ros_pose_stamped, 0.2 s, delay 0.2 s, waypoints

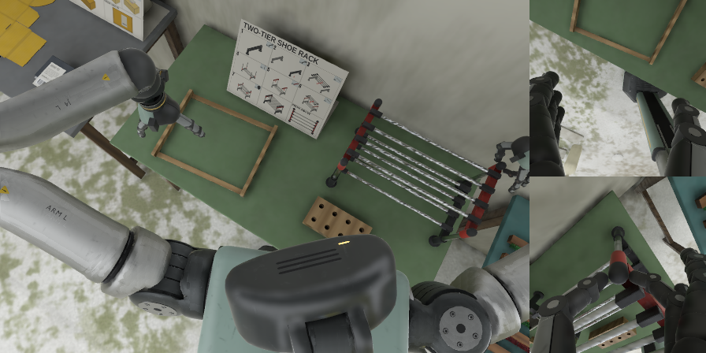R 532 -602 252, -1 1 -100, -83 -55 0, 23, tips 0 -20 144, 23 78 145, 0 21 145, -23 78 145. L 430 361 444, -1 1 -100, 0 -100 -1, 126, tips 0 76 145, 23 -74 147, 0 -74 147, -23 -74 147. Base. Camera 95 61 1260, 28 5 -96, 14 -99 -1
right_pose: {position: {x: 0.5324, y: -0.6023, z: 0.2516}, orientation: {x: -0.881, y: 0.473, z: 0.006, w: 0.005}}
right_gripper: {position: 0.0232}
right_thumb: {thumb_x: 0.0000, thumb_y: -0.0203, thumb_z: 0.1437}
right_index: {index_x: 0.0230, index_y: 0.0776, index_z: 0.1452}
right_middle: {middle_x: 0.0000, middle_y: 0.0206, middle_z: 0.1454}
right_ring: {ring_x: -0.0230, ring_y: 0.0777, ring_z: 0.1450}
left_pose: {position: {x: 0.4300, y: 0.3609, z: 0.4436}, orientation: {x: -1.000, y: 0.000, z: 0.003, w: 0.003}}
left_gripper: {position: 0.1261}
left_thumb: {thumb_x: 0.0000, thumb_y: 0.0757, thumb_z: 0.1449}
left_index: {index_x: 0.0230, index_y: -0.0741, index_z: 0.1465}
left_middle: {middle_x: 0.0000, middle_y: -0.0741, middle_z: 0.1465}
left_ring: {ring_x: -0.0230, ring_y: -0.0741, ring_z: 0.1465}
base: {forward: 0.0000, left: 0.0000, turn_left: 0.000}

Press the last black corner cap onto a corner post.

right_pose: {position: {x: 0.5321, y: -0.6028, z: 0.3043}, orientation: {x: -0.881, y: 0.473, z: 0.005, w: 0.002}}
right_gripper: {position: 0.0384}
right_thumb: {thumb_x: 0.0000, thumb_y: -0.0293, thumb_z: 0.1447}
right_index: {index_x: 0.0230, index_y: 0.0977, index_z: 0.1335}
right_middle: {middle_x: 0.0000, middle_y: 0.0276, middle_z: 0.1464}
right_ring: {ring_x: -0.0230, ring_y: 0.0969, ring_z: 0.1332}
left_pose: {position: {x: 0.4295, y: 0.3616, z: 0.4436}, orientation: {x: -1.000, y: 0.000, z: 0.001, w: 0.000}}
base: {forward: 0.0001, left: 0.0001, turn_left: 0.000}
